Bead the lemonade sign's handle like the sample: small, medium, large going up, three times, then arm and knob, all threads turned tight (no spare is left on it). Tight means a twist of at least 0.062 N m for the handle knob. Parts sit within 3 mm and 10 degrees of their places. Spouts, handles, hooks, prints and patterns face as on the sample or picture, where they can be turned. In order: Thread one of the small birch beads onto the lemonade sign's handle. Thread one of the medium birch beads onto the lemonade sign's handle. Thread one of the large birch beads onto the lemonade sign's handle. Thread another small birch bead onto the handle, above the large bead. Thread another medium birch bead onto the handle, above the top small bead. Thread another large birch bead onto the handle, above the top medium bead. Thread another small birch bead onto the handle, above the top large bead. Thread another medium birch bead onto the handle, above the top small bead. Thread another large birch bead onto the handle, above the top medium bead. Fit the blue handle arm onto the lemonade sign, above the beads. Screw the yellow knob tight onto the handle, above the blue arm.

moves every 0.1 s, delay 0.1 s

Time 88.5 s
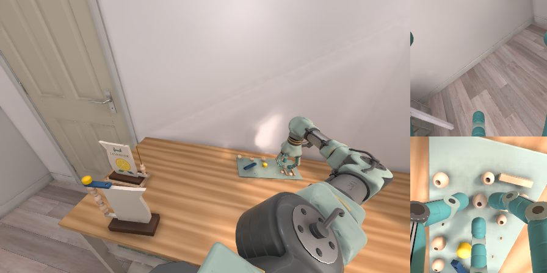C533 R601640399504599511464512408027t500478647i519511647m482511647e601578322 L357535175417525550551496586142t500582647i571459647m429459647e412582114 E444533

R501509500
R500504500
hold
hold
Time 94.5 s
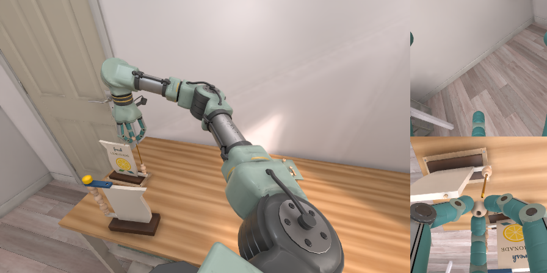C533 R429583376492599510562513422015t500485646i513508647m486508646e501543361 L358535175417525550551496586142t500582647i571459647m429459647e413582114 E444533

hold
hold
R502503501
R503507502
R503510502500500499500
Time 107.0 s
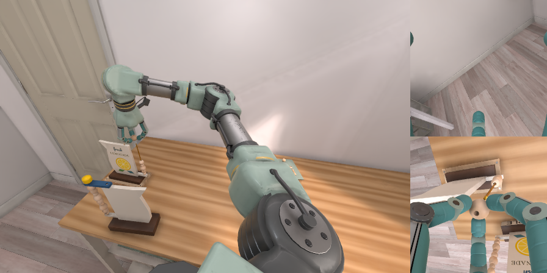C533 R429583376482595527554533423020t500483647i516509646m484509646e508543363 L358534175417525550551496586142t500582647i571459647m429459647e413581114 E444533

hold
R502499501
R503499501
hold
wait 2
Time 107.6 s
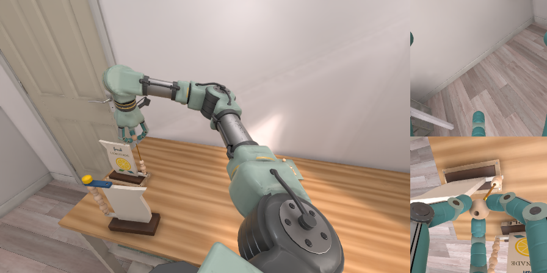C533 R429583376482595527554533423020t500483647i516509646m484509646e509544363 L358534175417525550551496586142t500582647i571459647m429459647e412581114 E444533

R501503501
R501508501i496497498m504497498
R501510501
R501510501
R501509500
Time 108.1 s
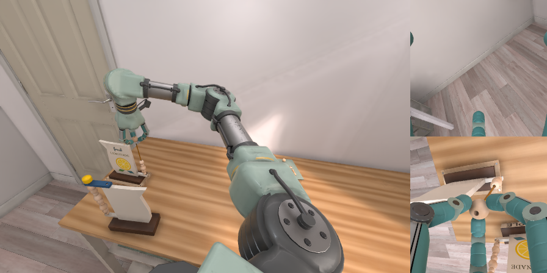C533 R429586376482595527554533423020t500483647i516509646m484509646e509545364 L358534175417525550551496586142t500582647i571459647m429459647e412581114 E444533

R501510500
R501513500
R501519500
R501524500
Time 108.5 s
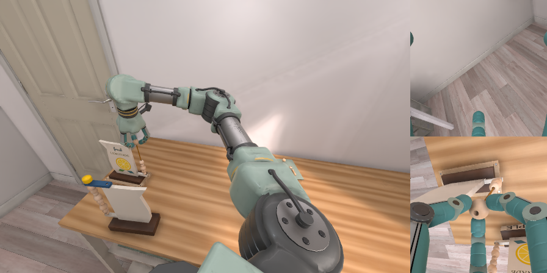C533 R429589377482595527554533423020t500483647i516509646m484509646e509547364 L358534175417525550551496586142t500582647i571459647m429459647e412581114 E444533

R501526500
R502525500
R502521500
R502513500
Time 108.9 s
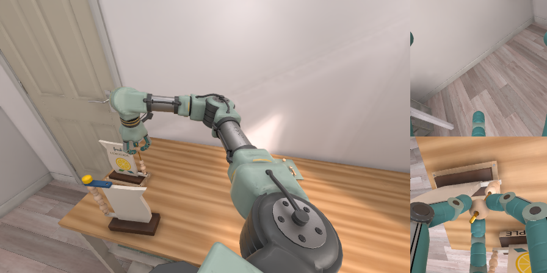C533 R429599377482595527554533423020t500483647i516509646m484509646e510553365 L358534175417525550551496586142t500582647i571459647m429459647e412581114 E444533

R501506500
R501501500
hold
hold
Rt500502499i498499499m502499499
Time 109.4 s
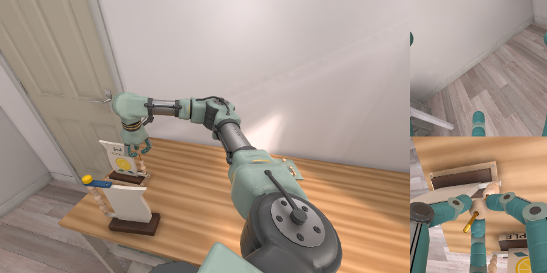C533 R429601377482595527554533423020t500483647i516509646m484509646e510554365 L358534175417525550551496586142t500582647i571459647m429459647e412581114 E444533

R501498500t500501500i499500500m501500500
Rt500498500i501501500m499501500
Rt500498500i502501500m498501500
hold
Rt500499500
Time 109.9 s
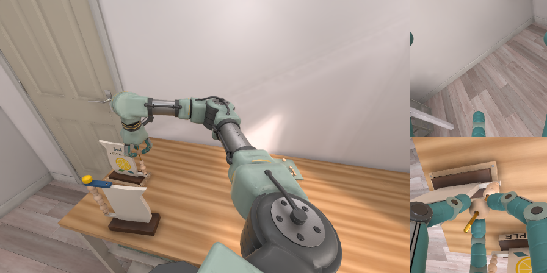C533 R429600377482595527554533423024t500481647i518510646m482510646e510554365 L358534175417525550551496586142t500582647i571459647m429459647e412581114 E444533

Rt500498500m501500500
Rm501500500
R501498499t500499500m500501500
R501497499
Rm499500500
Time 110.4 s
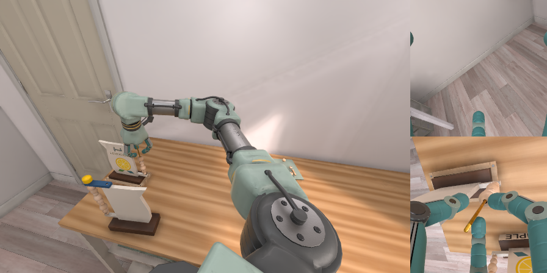C533 R429600376482595527554533423026t500479647i518510646m482511646e510554365 L358534175417525550551496586142t500582647i571459647m429459647e412581114 E444533

R502496500
R502494500
R502488500
R501478500
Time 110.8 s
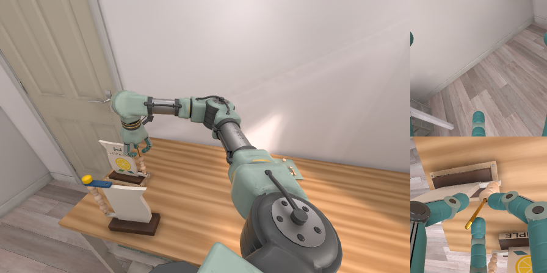C533 R429599376482595527554533423026t500479647i518510646m482510646e510553365 L358534175417525550551496586142t500582647i571459647m429459647e412581114 E444533

R501464500
R509457500500503501500
R523459502499508501500
R539472504498514502500
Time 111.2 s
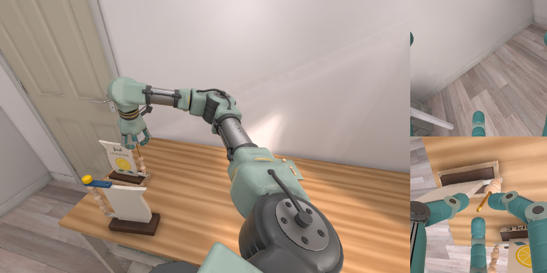C533 R432587377482594527552533421026t500479647i518510646m482510646e511546364 L358534175417525550551496586142t500582647i571459647m429459647e413581114 E444533

R552488506497519502500
R560502507497522502500
R562511507496523502500
R563514507497524502500
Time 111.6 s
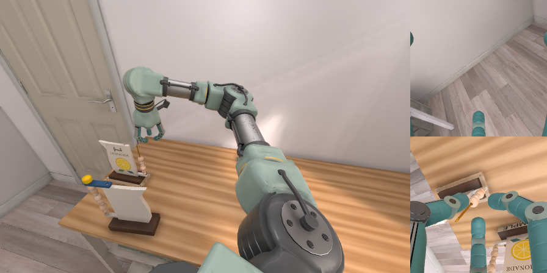C533 R447584379485595528534532412026t500479647i518510646m482510646e522544365 L358534175417525550551496586142t500582647i571459647m429459647e412581114 E444533

R562515507496524502500
R562515506497524502500
R562515506496524503500
R562516506497524503500
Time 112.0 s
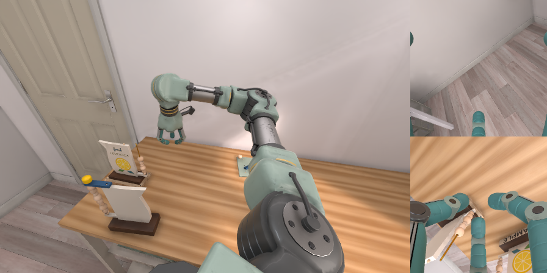C533 R470590381491596528504528404026t500479647i518510646m482510646e544548364 L358534175417525550551496586142t500582647i571459647m429459647e412581114 E444533

R562516507496524503500
R562516507496524502500
R562515507496524502500
R562515507497524502500
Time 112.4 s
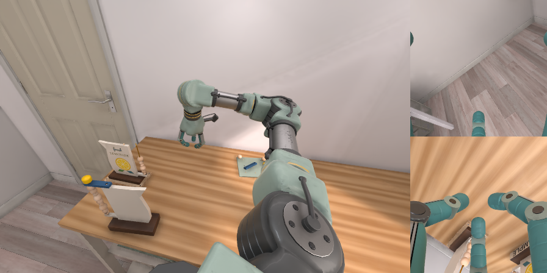C533 R490596384495597525477524406026t500479647i518510646m482510646e561553359 L357534175417525550551496586142t500582647i571459647m429459647e412581114 E444533

R562515507497524502500
R561515506497524502500
R561515506497524502500
R561515506497524502500
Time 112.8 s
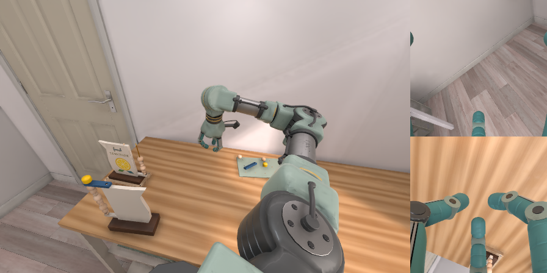C533 R508601386498597523454520413026t500479647i518510646m482510646e573557353 L357534175417525550551496586142t500582647i571459647m429459647e412581114 E444533

R562515507496524503500
R562515507496524503500
R562515507497524503500e530514471
R562515507497524502500
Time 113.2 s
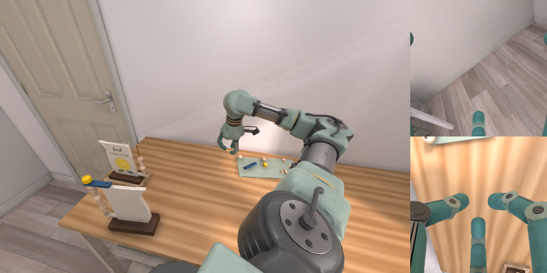C533 R531607389501598518429514431026t500479647i518510646m482510646e588562341 L357534175417525550551496586142t500582647i571459647m429459647e412581114 E444533

R562515506497524502500
R562516506497524502500
R562516506497524502500
R562515507497524503500e517510477
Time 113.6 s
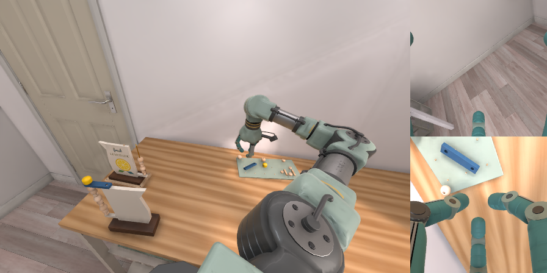C533 R551613391503599514412510453026t500479647i518510646m482510646e596566332 L357535175417525550551496586142t500582647i571459647m429459647e412582114 E444533

R562515507497524503500e513511481
R562515507497524503500e510512484
R562515506497524502500
R562515506497524502500
